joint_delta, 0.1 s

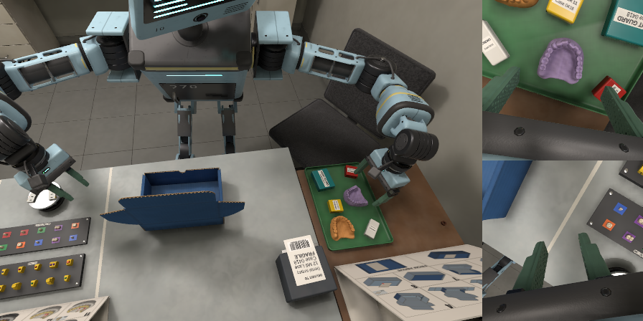R joints 127 63 -80 103 105 -88 -7, 515 -305 957, 9 28 -95, 76 -64 -12, 40. L joints 113 76 -72 86 94 -95 -67, 497 522 892, 3 -13 -99, -97 -23 0, 102. Torso joints 330. Base. Camera 848 93 1607, -54 6 -84, 5 100 4

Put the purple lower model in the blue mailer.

R500500500499500500500500 L489498497510499515510487 B500500500
